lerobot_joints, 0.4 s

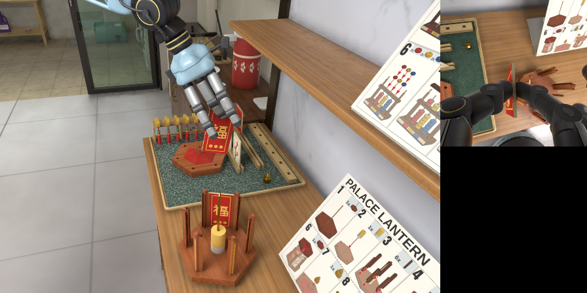R joints -40 43 -87 109 51 43 67, 687 -307 1153, 32 -43 -85, -67 -73 12, 0, tips 0 -12 174, 30 95 176, 0 9 177, -30 95 176. Torso joints 477. Base. Camera 174 -806 1533, 59 57 -57, 71 -70 3
{"j1.pos": -40.4, "j2.pos": 43.3, "j3.pos": -87.3, "j4.pos": 108.5, "j5.pos": 51.0, "j6.pos": 43.0, "j7.pos": 66.6, "grip.pos": 0, "thumb_x.pos": 0.0, "thumb_y.pos": -11.5, "thumb_z.pos": 174.2, "index_x.pos": 30.3, "index_y.pos": 94.6, "index_z.pos": 176.3, "middle_x.pos": 0.0, "middle_y.pos": 8.6, "middle_z.pos": 177.0, "ring_x.pos": -30.3, "ring_y.pos": 95.4, "ring_z.pos": 176.4, "t1.pos": 476.7, "forward.pos": 0.0, "left.pos": 0.0, "turn_left.pos": 0.0}

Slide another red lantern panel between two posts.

{"j1.pos": -37.5, "j2.pos": 57.8, "j3.pos": -96.8, "j4.pos": 108.5, "j5.pos": 47.5, "j6.pos": 56.5, "j7.pos": 95.5, "grip.pos": 0, "thumb_x.pos": 0.0, "thumb_y.pos": 12.4, "thumb_z.pos": 161.0, "index_x.pos": 30.3, "index_y.pos": 94.7, "index_z.pos": 176.0, "middle_x.pos": 0.0, "middle_y.pos": -28.8, "middle_z.pos": 153.2, "ring_x.pos": -30.3, "ring_y.pos": 95.4, "ring_z.pos": 176.4, "t1.pos": 477.2, "forward.pos": 0.0, "left.pos": 0.0, "turn_left.pos": 0.0}
